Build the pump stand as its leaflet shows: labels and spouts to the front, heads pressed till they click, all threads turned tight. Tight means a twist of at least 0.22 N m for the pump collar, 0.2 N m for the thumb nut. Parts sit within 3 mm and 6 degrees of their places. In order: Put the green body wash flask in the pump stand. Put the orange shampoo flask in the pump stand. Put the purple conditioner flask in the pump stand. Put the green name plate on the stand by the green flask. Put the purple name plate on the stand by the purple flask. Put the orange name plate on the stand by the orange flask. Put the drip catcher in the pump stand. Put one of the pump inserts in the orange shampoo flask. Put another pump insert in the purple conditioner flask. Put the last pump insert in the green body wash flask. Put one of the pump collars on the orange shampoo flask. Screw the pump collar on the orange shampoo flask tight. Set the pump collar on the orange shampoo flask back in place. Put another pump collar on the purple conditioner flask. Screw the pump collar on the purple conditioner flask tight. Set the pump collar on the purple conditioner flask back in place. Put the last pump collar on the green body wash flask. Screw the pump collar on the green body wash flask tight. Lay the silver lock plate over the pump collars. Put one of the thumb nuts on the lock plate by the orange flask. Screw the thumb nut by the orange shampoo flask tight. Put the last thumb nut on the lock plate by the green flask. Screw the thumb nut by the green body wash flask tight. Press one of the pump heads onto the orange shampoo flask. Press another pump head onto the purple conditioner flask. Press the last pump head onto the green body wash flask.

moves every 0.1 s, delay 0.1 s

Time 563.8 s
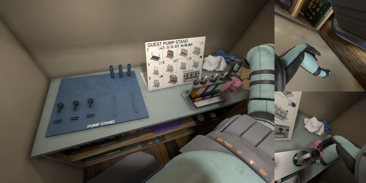C551 R641601370500600499538501592030t512518604i520560606m505561605e613585285 L431716183505585447541450424039t513496604i512425605m506464562e466610152 E469546

R500501500501449501500e501490510
R500504500501457501500
R499503501501475501500
hold
hold
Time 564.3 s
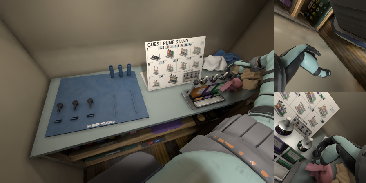C551 R641602370499600500478500598031t512517604i520561606m505561605e613581290 L431715183505585447541450424039t513496604i512425605m506464562e466610152 E469546

hold
hold
Rt500503500i500496500m500497500
R499499500500501500500t500505500i500494500m500495500
Ri500494500m500495500
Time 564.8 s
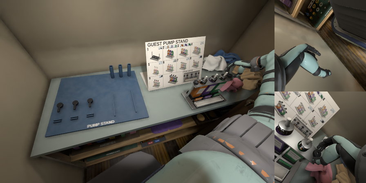C551 R641602370499600500479500598026t512520604i520558606m505558605e613581290 L431715183505585447541450424039t513496604i512425605m506464562e466610152 E469546

R499498499500502499500t500504500i500494500m500495500
Rt500499500i500494500m500499500
R499499500500502500500t501504499i500497499m500498499
R499499499500505500500t501510498i499495498m500495498
R499498499500510500500t502515496i499494497m500493497
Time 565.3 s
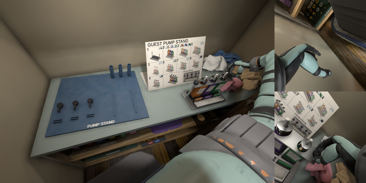C551 R642602370500600500484500599021t512521604i520554606m506556605e613582288 L432715183505585447541450424039t513496604i512425605m506464562e466610152 E469546

R499498499500524500500t501511497i499495498m500495498
R499498499500538500500e499512488
R499498499500547500500t502511497i499494498m499494498
R499499500500553500500t502512497i498493498m499493498e495507502
R498499500500555500500t502514496i498492498m499492497
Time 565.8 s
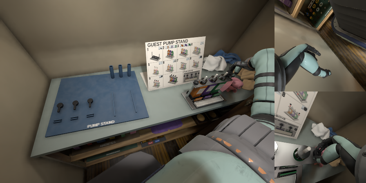C551 R642603370499600500553501585020t512523604i520555605m505556605e612587285 L431716183505585447541450424039t513496604i512425605m506464562e466610152 E469546

R499498500500555500500
R499498500500556500500i499491498
R499498499499556500500t502514496
R499498499499556500500
R499498500499555500500
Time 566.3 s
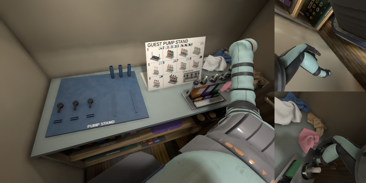C551 R642603370499600501600501495019t512522604i521554605m505555605e599588305 L432716183505585447541450424039t513496604i512425605m506464562e466610152 E469546

R499498499499550500500
R498498499498541499500
R498498499498524499500
hold
hold
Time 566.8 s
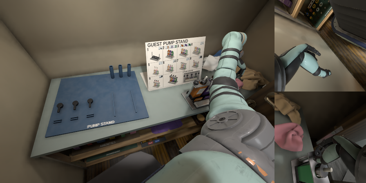C551 R642603370500600500580500439019t512523604i521554605m505555605e588577321 L431716183505585447541450424039t513496604i512425605m506464562e466610152 E469546

hold
hold
Rt502511497i498494498m500495498
R498498499501499500500t501504499i499498499m500498499
R498498499501496500500t500499500i500501500m500501500
R499497499500491500500t500498500m500501500
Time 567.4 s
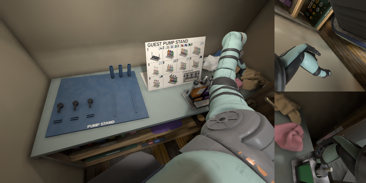C551 R641603370500600500581500442021t512522604i521556606m505556605e588578320 L431716183505585447541450424039t513496604i512425605m506464562e466610152 E469546

R499494499500477501500t500498500i500501500m500501500
R499492499500462501500t500498500i500502500m500502500
R500493499500452500500t500496500i500503500m500503500
R500496498500447500500t500497500
R499499498500444500500i500503500e540503448
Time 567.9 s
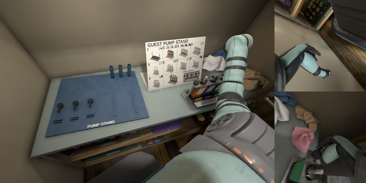C551 R642601370500600499599500510029t512518604i521559606m504560605e600589303 L432716183505585447541450424039t513496604i512425605m506464562e466610152 E469546

R499499499501443501500m501501500
R500498499501443502500t501500500
R500497500501444501500
R500497500501444501500
R500498500501445501500e505492500
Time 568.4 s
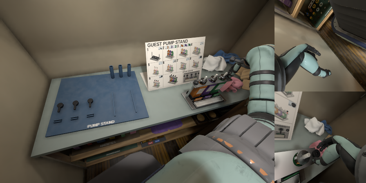C551 R641601370500600499538501592031t513518604i521561606m505561605e613585285 L431716183505585447541450424039t513496604i512425605m506464562e466610153 E469546

R500502500501450501500
R500505501501458501500
R499502500501475500500
R499499500501492500500
hold
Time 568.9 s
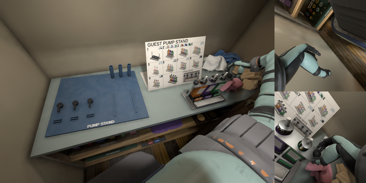C551 R641602370499600500478500598031t513518604i521561606m505561605e613581289 L431715183505585447541450424039t513496604i512425605m506464562e466610152 E469546

R499498499500500500500
hold
Rt500502500i499495499m500497500
R499499500500501500500t500504500i499493499m500495500
Rm500495500
R499498500500501500500t500503500i500496500m500495500
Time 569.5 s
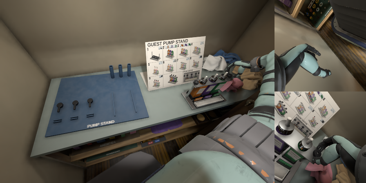C551 R641602370499600500479500598024t513520604i520556605m505557605e613581289 L431715183505585447541450424039t513496604i512425605m506464562e466610152 E469546

R499498500500502500500t500499500i500501500m500499500
Rt500505499i500498499m500498499
R499498499500502499500t501512498i499495499m500495498
R499498499500505499500t501511498
R499498499500510500500t501511498i499495499m500494498
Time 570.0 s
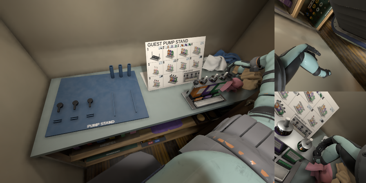C551 R641602370500600500482500598021t512522604i520555605m506556605e613582288 L431715183505585447541450424039t513496604i512425605m506464562e466610152 E469546

R499499500500524500500i499494499e498511491
R499499500499538500500
R499499499499548500500t502511497i499494498m499493498
R499499499500553500500t502513497i499493498e495509501
R499499499500555500500t502514496i499492498m499492497
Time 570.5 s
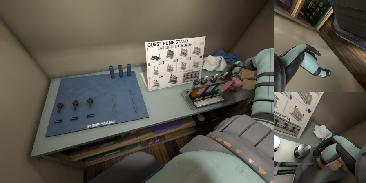C551 R642603370499600499545501590020t513523604i520555605m505556605e612587285 L431715183505585447541450424039t513496604i512425605m506464562e466610152 E469546

R499499500500555500500t502515496i499491498m500491497
R499499500500555499500
R499499500499556499500
R499499500499556500500
R499499500499555500500
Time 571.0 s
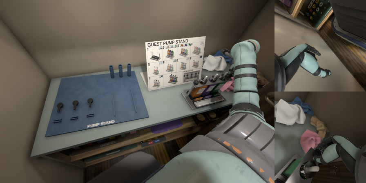C551 R642602370499600501600501506020t513522604i521554605m506554605e599588305 L432715183505585447541450424039t513496604i512425605m506464562e467610152 E469546

R498499499498550500500
R498499499498541499500
R498498499499524499500
hold
R498499499
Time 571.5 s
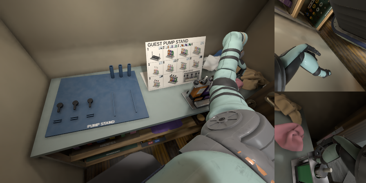C551 R642602370500600500580500440020t513522604i521554605m506555605e588577320 L432715183505585447541450424039t513496604i512425605m506464562e467610152 E469546

R498499499499500500500t502514496i498494498m499494497
Rt502512497i498495498m499495498
Rt501513497i498493498m500494498
Rt501510497i499494498m500495498
Rt500503499i500498499m500498499
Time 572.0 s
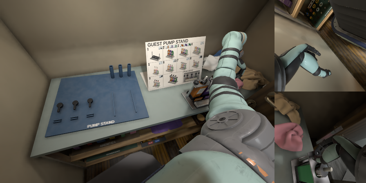C551 R642602370500600500580500439020t514523604i520555605m505555605e588577321 L432715183505585447541450424039t513496604i512425605m506464562e466610152 E469546

R499498499500498501500t500499500i501500500m500500499
R499498499500496501500t500498500i500501500m500501500
R499497499500491500500t500498500i500501500m500502500
R499494500501477500500t500498500i499502500m500502500
R499492500501462500500t500496500i500505500m500504500
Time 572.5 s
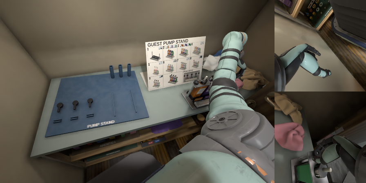C551 R642602370499600500586500449025t514520604i521557605m505557605e590582317 L432715183505585447541450424039t513496604i512425605m506464562e467610152 E469546

R500494498500452500500t499497500i500504500m500504500
R500497498500446500500e539513449
R500498499500444501500t499500500m500501500
R499498499500443501500
R499498499501443501500
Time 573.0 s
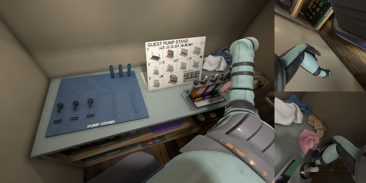C551 R641601370500600499591501541032t513517604i520562605m505562605e607588293 L431715183505585447541450424039t513496604i512425605m506464562e466610152 E469546

R500497499501444501500
R500497500501444501500
R500498500501445501500
R500502500501450501500e501490510
R500504501501458501500
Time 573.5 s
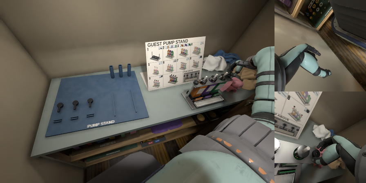C551 R641601370501600499509501600032t513517604i520562605m505562605e613583287 L431715183505585447541450424039t513496604i512425605m506464562e466610152 E469546

R499503501501474501500
hold
hold
hold
hold
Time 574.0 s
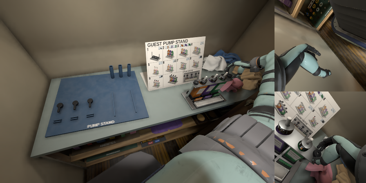C551 R641603370500600500478500598032t513517604i520562605m505562605e613581290 L431716183505585447541450424039t513496604i512425605m506464562e466610152 E469546

R499498500500501500500t500503500i500497500m500497500
Rt500505500i500494500m500495500
R499499499500501500500m500495500
R499499499500502500500t500504500i500494500m500495500
Rt500499500i500494500
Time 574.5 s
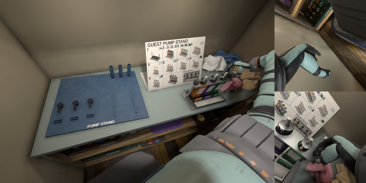C551 R641603370499600500480500598023t513521604i520557606m505557606e613581289 L431715183505585447541450424039t513496604i512425605m506464562e466610152 E469546

R499498500500502500500t500505499i499497499m500497499
R499498500500505500500t501512497i499495498m500495497
R499499499500510500500t502517495i498494497m500493496
R499498499500524500500m500493497
R499498499500538500500t502516496i499492498m499492498e499513488
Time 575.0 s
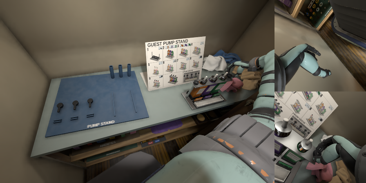C551 R641603370499600500493500600020t513523604i520555605m506556605e613584286 L431715183505585447541450424039t513496604i512425605m506464562e466610152 E469546

R499498500500547500500
R499499500499553500500e494508502
R499499500500555500500
R499499500500556500500
R499499500499556500500
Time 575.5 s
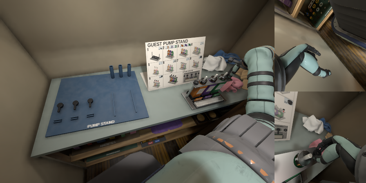C551 R642603370499600500577501564019t512523604i521555605m504556605e609588290 L432716183505585447541450424039t513496604i512425605m506464562e466610152 E469546

R499498500499556499500
R499498500499556499500
R499499499499554500500
R499499499499549500500
R498498499499542499500
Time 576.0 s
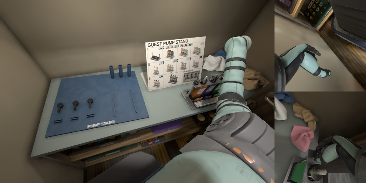C551 R642603370499600501594501466019t512522604i521554605m504555605e591583315 L432716183505585447541450424039t513496604i512425605m506464562e467610152 E469546

R498498498499525499500
hold
hold
hold
Rt501508498i499496499m500496499
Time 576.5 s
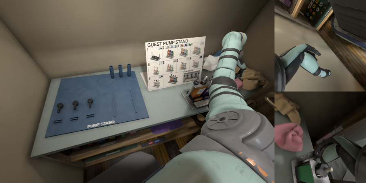C551 R642603370500600500580500439019t512523604i521554605m504555605e587577321 L431715183505585447541450424039t513496604i512425605m506464562e466610152 E469546

R499498499500498501500t499500500i500499500m500499500
R499498499500496501500t500499500i500501500m500501500
R498498499500491500500t500499500i500501500m500502500
R499495499500477500500t500498500i500502500m500502500
R499492499500462501500t500497500i500502500m500502500e523524467
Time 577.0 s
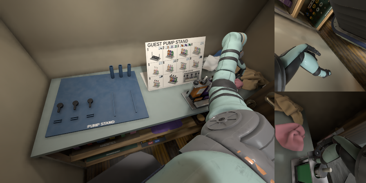C551 R642602370500600500589500455024t512520605i521557606m504558606e589582317 L432716183505585447541450424039t513496604i512425605m506464562e466610152 E469546

R500493499501451501500t500496499i499505499m500504499
R500497498501446500500t500498500
R500498498500444500500i499503500m501502500
R499498499500443501500
R499497500500443502500m501500500
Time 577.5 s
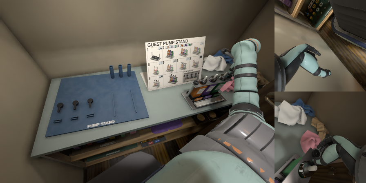C551 R641601370500600499586500551031t512517605i520562605m505561606e608588292 L431716183505585447541450424039t513496604i512425605m506464562e466610152 E469546

R499497500501444501500
R500498500501444501500
R500498500501445501500
R500501500502450501500e501491510
R500504500502458501500
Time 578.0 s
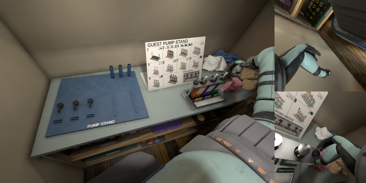C551 R641602370500600499501501600031t512517605i520562605m506561605e613583287 L431716183505585447541450424039t513496604i512425605m506464562e466610153 E469546

R499503500501475501500
R499500500500491500500
hold
hold
R499498500500501500500t501504500i500497500m500497500
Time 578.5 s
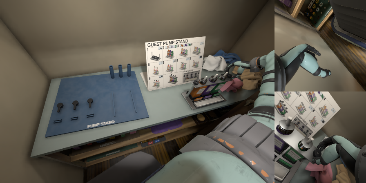C551 R641603370500600500478500597031t512517605i520562605m506561605e613581290 L431716183505585447541450424039t513496604i512425605m506464562e466610152 E469546

R499498500500502500500t501506500i500495500m500495500
Ri500495500m500495500
R499499500500501500500t500505500i500494500m500495500
R499499500500502500500t500500499i500494500m500499500
R499499500500502500500t500502499i500499499m500499499
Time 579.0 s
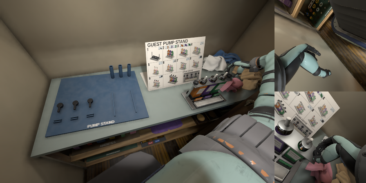C551 R641603370500600500481500598022t513521605i520555606m506556606e613581289 L431716183505585447541450424039t513496604i512425605m506464562e466610152 E469546

R499499499500505500500t501509498i499497499m500496499
R499498499500510500500t501516496i499495498m499493497
R499498499500524500500t502518495i499493498m499492497
R499499500499538500500i499492498e499512488
R499499500499548500500m500492497
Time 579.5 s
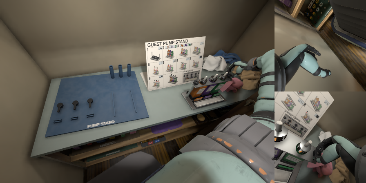C551 R641603370499600499516501599019t512523604i520555605m505556605e613585285 L431715183505585447541450424039t513496604i512425605m506464562e466610152 E469546

R499498500500553500500e494509501
R499499500500555500500
R499499500500555500500
R499498500500555499500
R499498500499556499500
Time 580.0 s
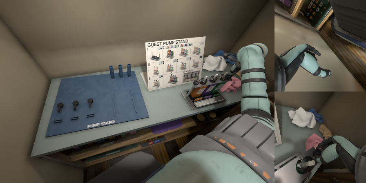C551 R642603370499600500593501537019t513523604i521555605m505556605e607588294 L432716183505585447541450424039t513496604i512425605m506464562e467610152 E469546

R499498500499556500500
R499498499499555500500
R499498499499550500500
R499498499499542499500
R498498498499524499500
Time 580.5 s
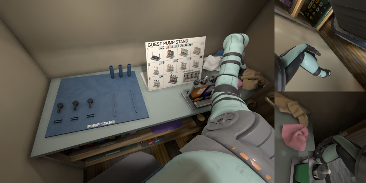C551 R642603370500600501584501445019t512523604i520554605m505555605e589579319 L432715183505585447541450424039t513496604i512425605m506464562e467610152 E469546

R498498498499508500500
hold
hold
R499498499500499500500t502513497i499494498m500494498
R499498499500498500500t500504499i499498499m500498499
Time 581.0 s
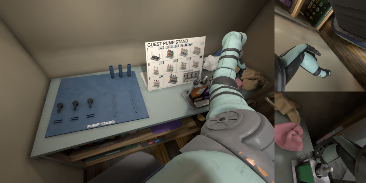C551 R642603370500600500580500439020t513523604i521555605m505555605e588577321 L431715183505585447541450424039t513496604i512425605m506464562e466610152 E469546

R499498499500496501500t500499500i500501500m500501500
R499497499500491501500t500499500i500501500m500501500
R499494499501476500500t500498500i500501500m500502500
R499492499501462500500t500498500i500502500m500502500
R499494498500452500500t500496500i500504500m500504500
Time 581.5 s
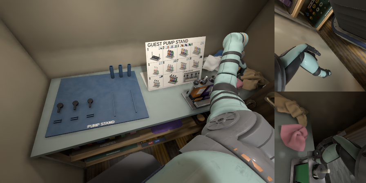C551 R642601370500600500596500470025t513520605i521557605m505558605e592585313 L432715183505585447541450424039t513496604i512425605m506464562e467610152 E469546

R500497499500446500500m500503500e539512449
R500498499500444501500t500498500i500503500
R499498499500443501500
R499498499501443501500
R499498499501444501500i499500500
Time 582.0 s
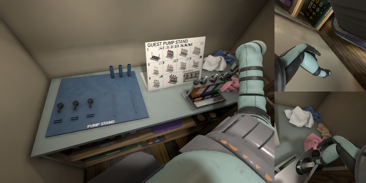C551 R641601370500600499573501568031t513518605i521561605m505561605e610587289 L431716183505585447541450424039t513496604i512425605m506464562e466610152 E469546

R500497500501444501500
R500498500501445501500
R500502500501450501500e501490510
R500505501501458501500
R499503501501475501500
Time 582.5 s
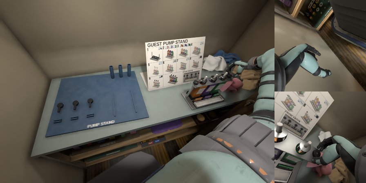C551 R641603370500600499486500599031t513517605i520561605m505561605e613582289 L431716183505585447541450424039t513496604i512425605m506464562e466610153 E469546

R499499500501491500500
hold
hold
R499499499500501500500t500503500i500497500m500497500
R499499500500502500500t500505500i500495500m500495500
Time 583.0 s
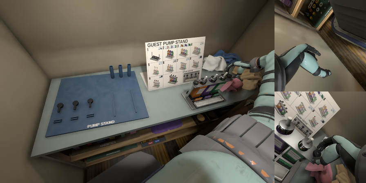C551 R641603370500600500478500598030t513518605i520561605m505561605e613581290 L431716183505585447541450424039t513496604i512425605m506464562e466610152 E469546

Rt500505500i500495500m500495500
R499498500499501500500t500505500i500494500m500495500
R499498500500502500500t500499500i500494500m500495500
R499499500500502500500t500503499i500498499m500498499
R499499499500505500500t501510497i499497498m500496498
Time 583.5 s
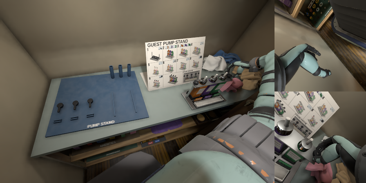C551 R641603370500600500481500598022t513520605i520555606m505555606e613581289 L431716183505585447541450424039t513496604i512425605m506464562e466610152 E469546

R499498499500510500500t501517495i499495498m500494497
R499498499500524500500t502517495i499493498m500493497
R499498499499538500500m499492497e498513488
R499498499499547500500i499492498
R499499500500553500500
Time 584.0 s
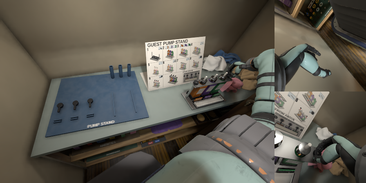C551 R641603370499600499535501594020t513523604i520555605m505556605e613586284 L431716183505585447541450424039t513496604i512425605m506464562e466610152 E469546

R499498500500555499500e491506513
R499498500500555499500
R499499500500556500500
R499498500500556500500
R499498500499556500500
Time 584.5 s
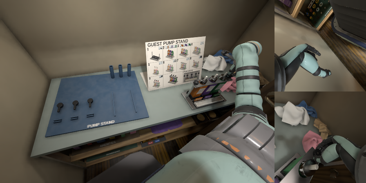C551 R642603370499600501599501517019t513523604i520555605m504555605e603588299 L432715183505585447541450424039t513496604i512425605m506464562e467610152 E469546

R499498499498555500500
R499498499498550499500
R498498499499542499500
R498498498499524500500
R498498498499508500500
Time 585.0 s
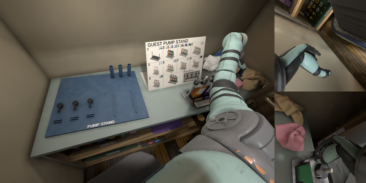C551 R642603370500600500580500440019t511523604i520554605m505555605e588578320 L432715183505585447541450424039t513496604i512425605m506464562e467610152 E469546

hold
hold
R498498498500499501500t504512497i499495498m500494498
R498498498500498501500t501504499i499498499m500498499
R498498499500496501500t500499500i500501500m500501500
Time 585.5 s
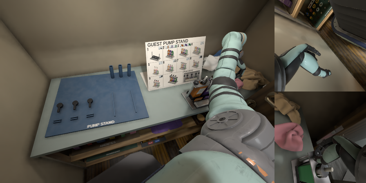C551 R642603370500600500580500440020t511523604i521555605m505556605e587578320 L431715183505585447541450424039t513496604i512425605m506464562e466610152 E469546

R498497499500491501500t500499500i500501500m500501500
R499494499500478500500t500498500i500501500m500501500
R499492499500464500500t500497500i500502500m500502500
R500494499500454501500t500496500i500503500m500504500
R500497499500449501500t500497500i500503500e537512452
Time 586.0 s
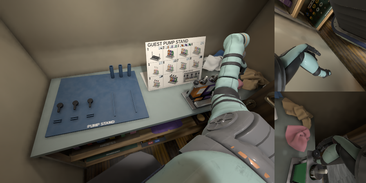C551 R642601370500600500599500487027t510519604i521558605m505559606e595587309 L432715183505585447541450424039t513496604i512425605m506464562e467610152 E469546

R500498499500447501500t501498500i499503500m500502500
R499498499500447501500
R499498499501447501500t502500501m501500500
R499498499501447501500
R500498500501447501500
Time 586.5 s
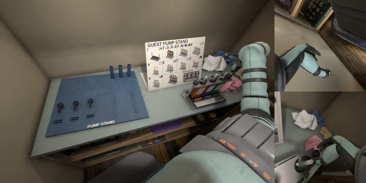C551 R641601370500600499564501576031t512517605i520561605m505561606e611587287 L431716183505585447541450424039t513496604i512425605m506464562e466610153 E469546

R500498500501448501500
R500501500501452501500
R500505500501460501500e499494510
R500503500501477501500
hold
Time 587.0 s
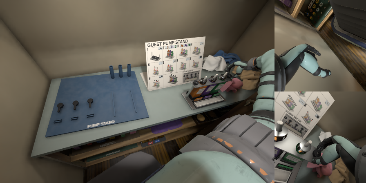C551 R641603370500600500493500600031t512518605i520561605m506561606e613583288 L431716183505585447541450424039t513496604i512425605m506464562e466610152 E469546

R499498500500499500500
hold
hold
Rt500504500i500497500m500497500
R499499500500501500500t500506500i500495500m500494500
R499499500500502500500t500506500
